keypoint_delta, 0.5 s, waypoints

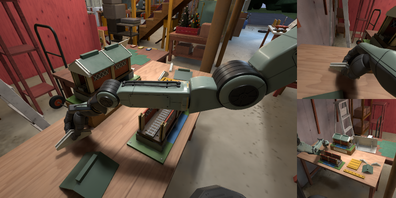R -287 434 359, -34 88 -32, -68 0 73, 13, tips 20 39 149, 31 72 149, 9 71 150, -13 48 73. Base. Camera 508, 1 59 81, 100 -2 0

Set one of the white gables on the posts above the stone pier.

R558442510474499522498499506t501512497i499496499m499493497r500502496 B500500500
